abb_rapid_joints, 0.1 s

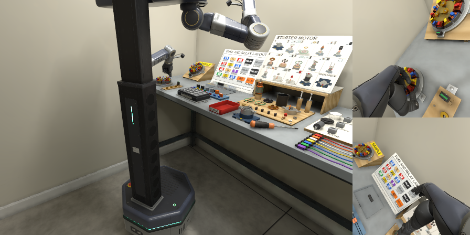R joints 73 77 -49 103 70 -98 17, 461 -373 1237, 0 0 -100, 100 0 0, 96, tips 15 -12 123, 21 106 124, 4 106 125, -13 107 122, -28 104 102. L joints -20 9 -1 100 -32 -89 56, 461 166 932, 0 1 -100, -76 -65 -1, 13, tips 17 -27 106, 18 -66 108, 6 -43 73, -10 -40 65, -21 -39 59. Torso joints 700. Base. Camera -860 -659 1267, 79 46 -40, 50 -87 -1
T_ROB_R: MoveAbsJ [72.7,77.0,-48.6,102.8,70.4,-97.7,16.8], vmax, fine, tool0;
T_ROB_R: g_MoveTo 96.0;
T_ROB_R: Set_thumb [15.0,-12.0,123.1];
T_ROB_R: Set_index [21.1,105.6,124.2];
T_ROB_R: Set_middle [3.9,106.3,125.3];
T_ROB_R: Set_ring [-12.5,106.7,121.6];
T_ROB_R: Set_little [-28.1,104.4,102.2];
T_ROB_L: MoveAbsJ [-19.6,8.7,-1.3,100.5,-32.2,-89.4,56.3], vmax, fine, tool0;
T_ROB_L: g_MoveTo 12.6;
T_ROB_L: Set_thumb [17.3,-27.4,106.0];
T_ROB_L: Set_index [17.7,-66.4,107.8];
T_ROB_L: Set_middle [6.4,-43.4,73.1];
T_ROB_L: Set_ring [-9.7,-39.9,65.2];
T_ROB_L: Set_little [-21.4,-38.9,58.7];
Set_torso [700.5];
Set_base [0.0,0.0,0.0];

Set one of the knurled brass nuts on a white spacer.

T_ROB_R: MoveAbsJ [72.6,77.0,-48.7,102.8,70.3,-97.7,16.9], vmax, fine, tool0;
T_ROB_L: MoveAbsJ [-23.5,6.6,-4.3,99.8,-32.9,-89.5,61.7], vmax, fine, tool0;
T_ROB_L: g_MoveTo 13.3;
T_ROB_L: Set_thumb [17.3,-26.2,106.3];
T_ROB_L: Set_index [18.0,-66.8,107.7];
T_ROB_L: Set_middle [6.4,-43.5,73.3];
T_ROB_L: Set_ring [-9.8,-39.9,65.4];
T_ROB_L: Set_little [-21.1,-38.9,58.9];
Set_base [0.1,0.1,0.0];
